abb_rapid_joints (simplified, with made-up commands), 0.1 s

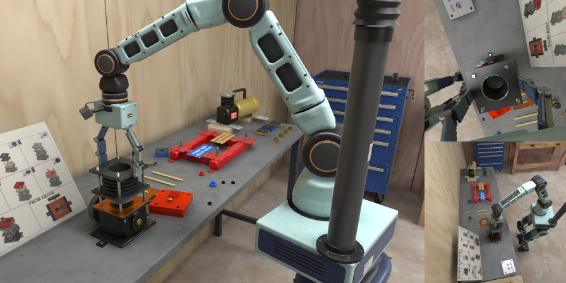R joints -26 28 2 90 -1 61 106, 499 241 197, 1 0 -100, 98 21 1, 111. Torso joints 396. Base. Camera -294 757 605, 63 -70 -34, -74 -67 2
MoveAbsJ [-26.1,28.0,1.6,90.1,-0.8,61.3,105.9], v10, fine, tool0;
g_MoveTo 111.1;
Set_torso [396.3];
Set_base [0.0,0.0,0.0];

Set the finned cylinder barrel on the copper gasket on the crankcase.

MoveAbsJ [-24.6,29.0,3.5,91.7,-1.8,58.9,106.7], v150, fine, tool0;
g_MoveTo 100.0;
Set_base [-0.2,-0.1,0.0];
